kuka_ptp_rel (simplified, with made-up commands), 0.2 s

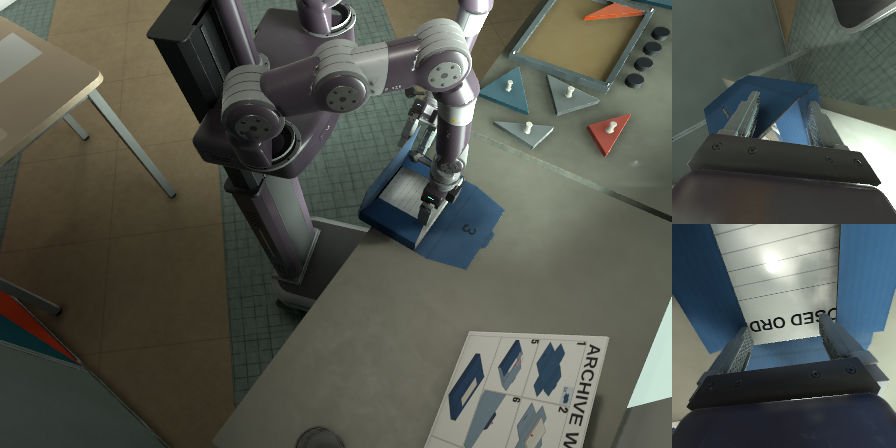R joints -22 78 -6 104 19 9 22, 382 -44 37, -9 2 -100, 32 95 -1, 93. L joints 18 85 2 103 -119 -46 51, 289 118 53, -26 -74 -62, 61 37 -70, 65. Torso joints 935. Base. Camera 421 -655 1029, -24 44 -87, 95 30 -11

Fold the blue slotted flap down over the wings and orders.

R: GRIP(93.5)
L: PTP_REL {A1 -0.50, A2 0.30, A3 -0.34, A4 -0.80, A5 -0.22, A6 -0.43, A7 0.92}
L: GRIP(63.0)
